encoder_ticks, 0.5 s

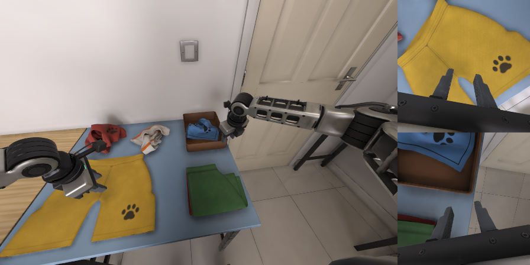R joints 75 45 -87 92 68 -74 29, 526 -222 905, 24 0 -97, 34 -94 9, 41. L joints 77 71 -93 127 64 -72 0, 386 267 923, 26 -1 -97, -84 -49 -22, 40. Torso joints 450. Base. Head -10 42. Camera 122 -15 1330, 73 -13 -67, -17 -98 0
2904,2557,1058,3091,2827,1210,2381,41,2926,2853,988,3494,2779,1225,2046,40,450,0,0,2048,1934,2525

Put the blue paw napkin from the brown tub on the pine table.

2898,2441,1086,2904,2835,1213,2448,41,2926,2853,988,3494,2779,1226,2046,40,450,0,0,2048,1935,2525
